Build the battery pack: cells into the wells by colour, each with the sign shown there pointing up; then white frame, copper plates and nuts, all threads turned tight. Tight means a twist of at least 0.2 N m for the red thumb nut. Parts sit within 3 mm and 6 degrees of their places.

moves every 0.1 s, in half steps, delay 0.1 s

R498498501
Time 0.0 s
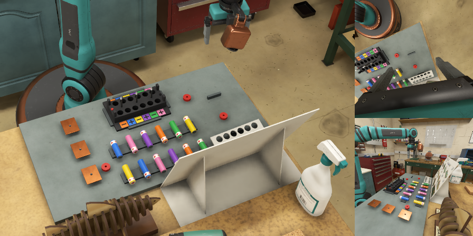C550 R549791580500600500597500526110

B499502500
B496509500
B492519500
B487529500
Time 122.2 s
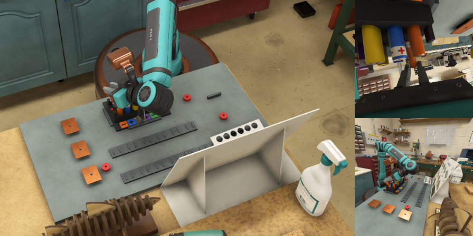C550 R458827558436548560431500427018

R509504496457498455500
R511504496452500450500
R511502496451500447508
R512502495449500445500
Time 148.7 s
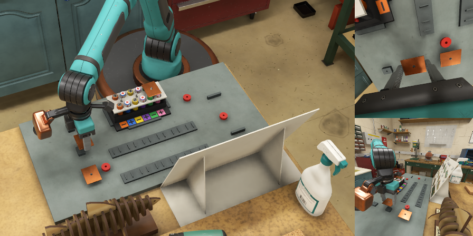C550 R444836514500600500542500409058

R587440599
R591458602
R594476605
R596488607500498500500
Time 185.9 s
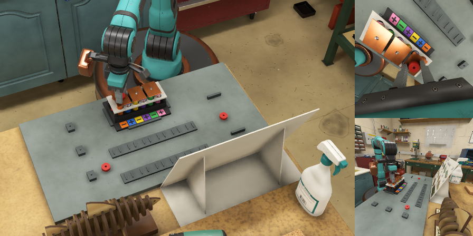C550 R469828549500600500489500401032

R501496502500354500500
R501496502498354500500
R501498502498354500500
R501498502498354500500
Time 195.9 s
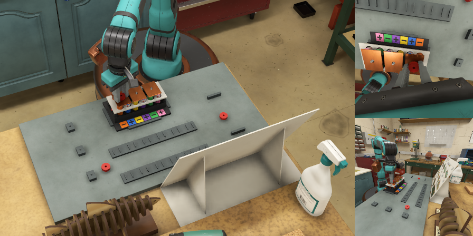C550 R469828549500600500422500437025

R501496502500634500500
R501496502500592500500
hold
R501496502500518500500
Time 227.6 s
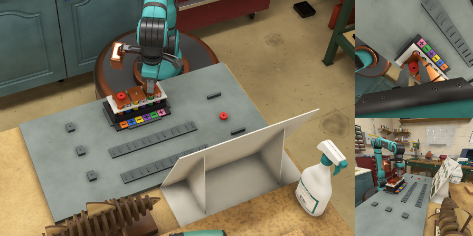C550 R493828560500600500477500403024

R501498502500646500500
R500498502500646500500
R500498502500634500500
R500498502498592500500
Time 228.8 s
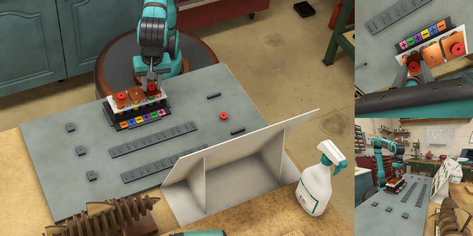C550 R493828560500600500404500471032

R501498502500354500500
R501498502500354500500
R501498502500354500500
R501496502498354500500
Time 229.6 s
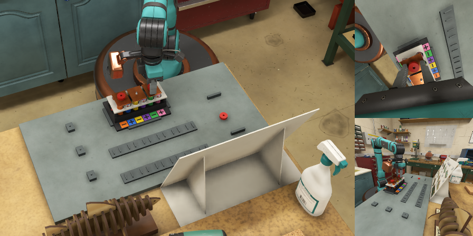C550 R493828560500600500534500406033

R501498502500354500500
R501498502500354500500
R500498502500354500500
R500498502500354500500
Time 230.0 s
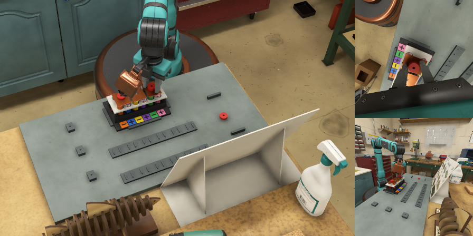C550 R493828560499600500592501460033

R500498502500354500500
R501498502500354498500
R501496502500354498500
R501496502500354500500
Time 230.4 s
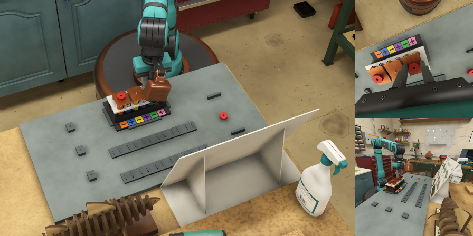C550 R493828560499600500592501539033

R500498502500354500500
R500498502500354500500
R500498502500354500500
R500498502500354500500
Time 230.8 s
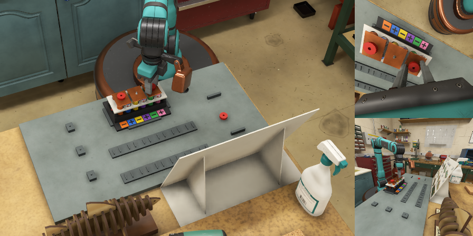C550 R493828560499600500534501594033

R501498502500354500500
R501498502502354500468
R501498502502410500500
R500498502502498500500
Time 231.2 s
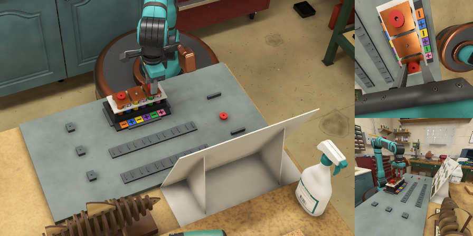C550 R493828560500600499464501593033

R500498502500582500500
R500498502500628500500
R500498502500642500500
R500498502500644500500
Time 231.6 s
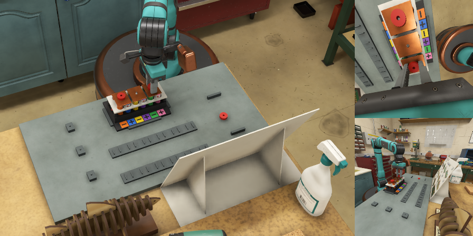C550 R493828560500600500471500596025

R500498502500646500500
R500498502500646500500
R500498502500646500500
R500498502500646500500
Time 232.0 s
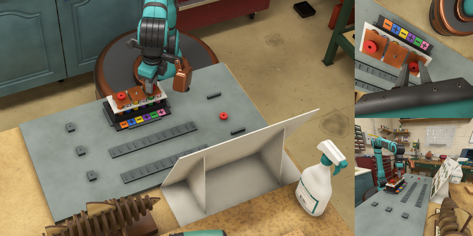C550 R493828560500600500549500587025

R500498502498646500500
R500498502498646500500
R500498502498646500500
R500498502498648500500
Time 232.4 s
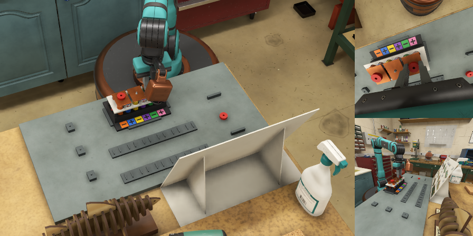C550 R493828560500600500597500524025

R500498502498648500500
R500498502498646500500
R500498502498646500500
R501498502498646500500
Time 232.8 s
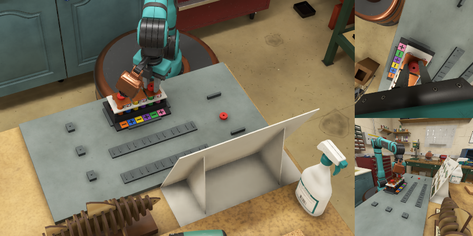C550 R493828560500600500589500454025

R501498502500646500500
R500498502500646500500
R500498502500646500500
R500496502500646500500
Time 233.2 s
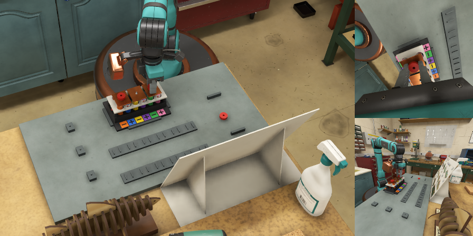C550 R493828560500600500517500402025

R500496500500646500500
R500496500500646500500
R500496500500646500500
R500496500500648500500
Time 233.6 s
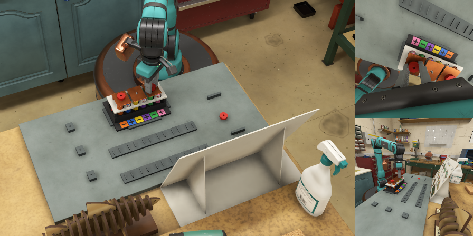C550 R493828560500600500449500414025

R500496502500634500500
R500496502500594500500
hold
hold
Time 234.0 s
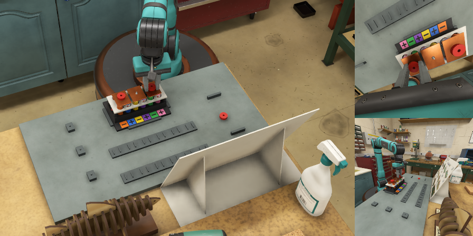C550 R493828560500600500402500482025

hold
hold
R500496500500456502510
R500496500500410502508
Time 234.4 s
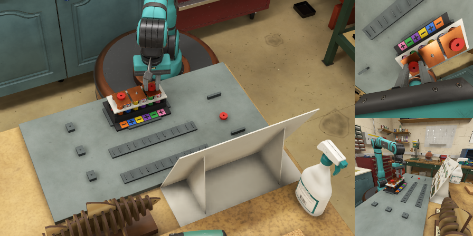C550 R493828560500600500401500489025

R501498502500372500500
R501498502500358500500
R501498502500356500500
R501498502500354500500
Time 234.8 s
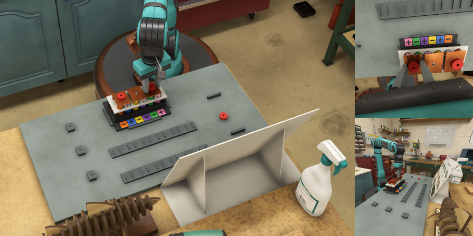C550 R493828560500600500423500437033

R501498502500354500500
R501498502500354500500
R500498502500354500500
R500498502498354500500
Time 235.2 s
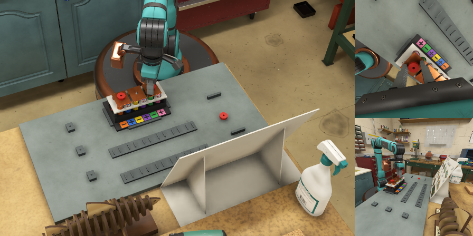C550 R493828560500600500493500400033

R500498502498354500500
R501498502498356500500
R501496502500360502467
R501496502500424502500
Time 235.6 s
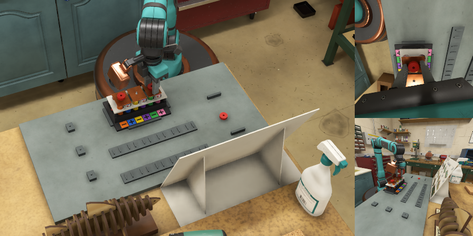C550 R493828560500600500568500427033

R501496502500504500500
R500496502498580500500
R500496502498618500500
R500496502498628500500
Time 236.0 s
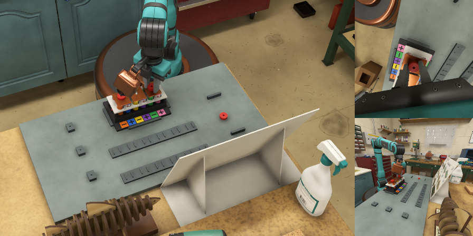C550 R493828560500600500581500441025

R501496502500624500500
R501496502500612500500
R501496502500600500500
R501496502500578500500
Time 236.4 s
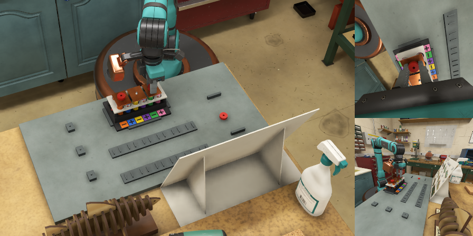C550 R493828560500600500525500403025

R501496502500554500500
R500498502500534500500
R500498502500526500500
R500498502500522500500
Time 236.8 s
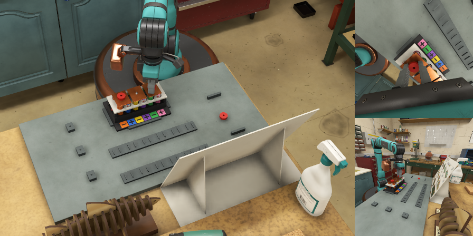C550 R493828560500600500490500401024

R500498502500522500500
R501498502500530500500
R501498502500544500500
R501498502500556500500
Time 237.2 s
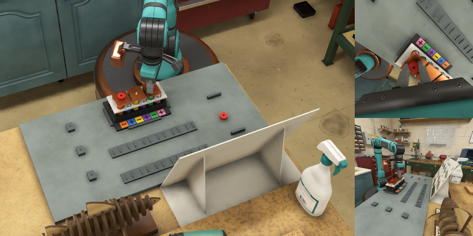C550 R493828560500600500479500402023

R500498502500562500500
R500498502500554500500
R501498502500488500500
hold
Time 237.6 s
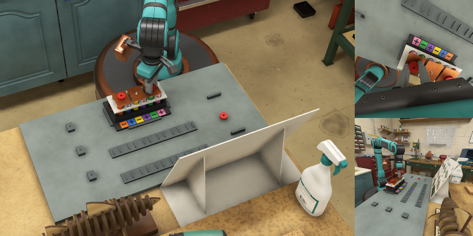C550 R493828560500600500450500414023

hold
hold
hold
R500498502500496500510
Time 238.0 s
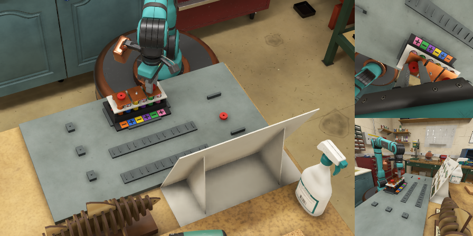C550 R493828560500600500459500409023

hold
hold
hold
hold
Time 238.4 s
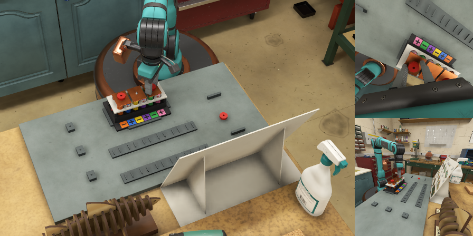C550 R493828560500600500460500408033

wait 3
R501476502
R506460501500496500500
R525456498498472500500
R549470493498442500507
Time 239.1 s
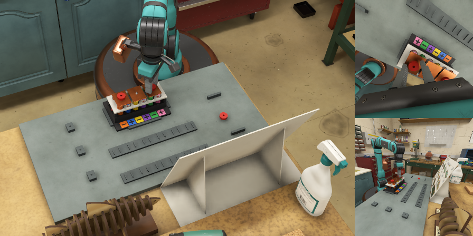C550 R493826560500600500461500408033

R571484488500412500500
R584490485500392500500
R591492482500380500500
R592494483500370500500
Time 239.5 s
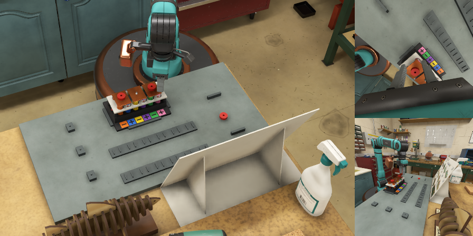C550 R502822558500600500500500400040

R592498483500364500500
R592502485498360500500
R590510484499360498500
R590518484500360498500
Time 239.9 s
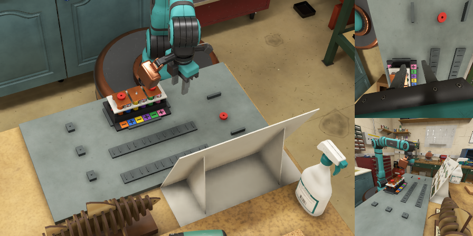C550 R517822555499600500568501426040

R586528484500362498500
R584534485500366500500
R581538486500372498500
R581542486500380498500
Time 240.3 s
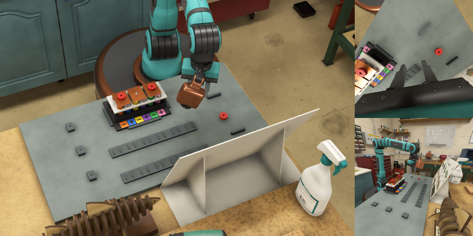C550 R531826552499600500600501495040

R579544486500390498500
R579544486499404498500
R571540488499430498500
R562534490498460500500
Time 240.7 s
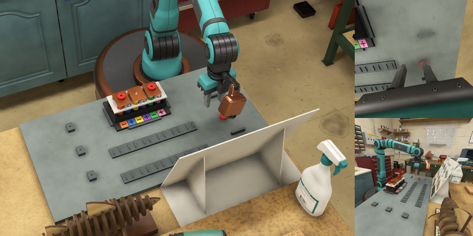C550 R544833550499600500583500556040

R541522493500482500500
hold
R506502499
hold
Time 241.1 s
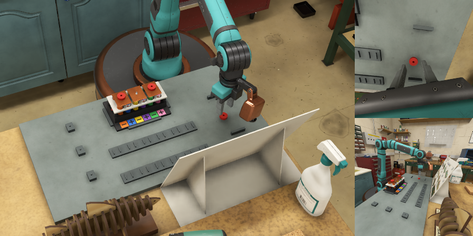C550 R552838548499600500571501570040

hold
hold
hold
R496498501
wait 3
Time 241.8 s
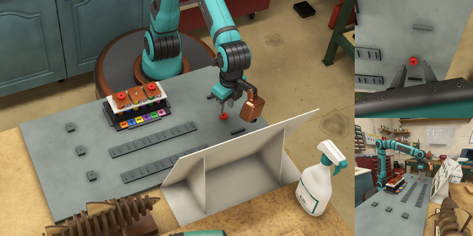C550 R552838548500600500571500570040

hold
R500518502
R500536502
R500548502
R500544502
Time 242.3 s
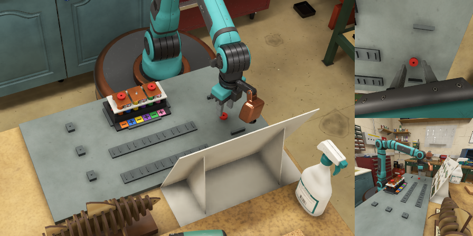C550 R552840548500600500571500570040

R500530502
R500514502500500500460
hold
hold
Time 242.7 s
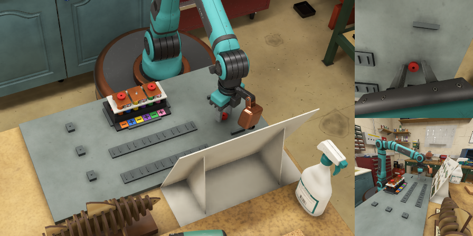C550 R552847548500600500571500570032

R500498502
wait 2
R489474502498502500500
R476450505500498500500
R443430507500476500500
